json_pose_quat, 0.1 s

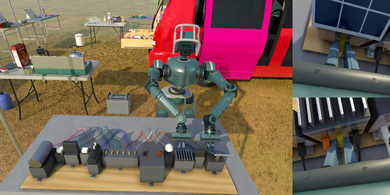R 696 -78 51, 65 -1 -76, -1 -100 1, 12. L 702 98 51, 65 0 -76, 0 -100 0, 12. Base. Camera 1443 -298 894, -85 0 -52, -2 100 2
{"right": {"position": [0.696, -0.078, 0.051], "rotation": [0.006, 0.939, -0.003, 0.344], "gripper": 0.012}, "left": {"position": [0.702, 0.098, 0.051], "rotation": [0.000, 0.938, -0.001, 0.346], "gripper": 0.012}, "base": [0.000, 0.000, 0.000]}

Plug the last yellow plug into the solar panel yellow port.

{"right": {"position": [0.694, -0.079, 0.051], "rotation": [0.004, 0.935, -0.005, 0.355], "gripper": 0.000}, "left": {"position": [0.699, 0.099, 0.050], "rotation": [0.003, 0.935, -0.003, 0.355], "gripper": 0.000}, "base": [0.001, 0.000, 0.000]}
